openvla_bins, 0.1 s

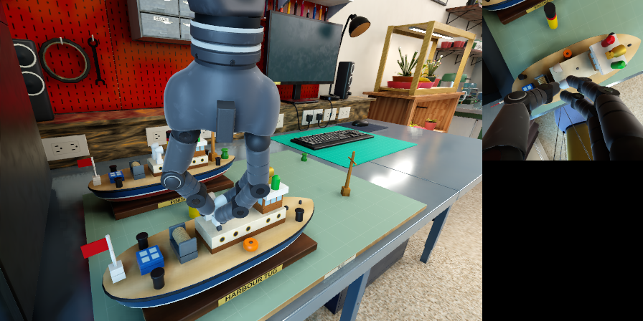R -30 54 309, -9 81 58, 99 2 13, 3, tips 0 -15 176, 15 15 179, -15 6 176. Camera 1174, 3 -93 -36

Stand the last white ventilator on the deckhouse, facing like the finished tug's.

128 129 129 128 128 128 0 128 128 128 128 128 128 128 128 128
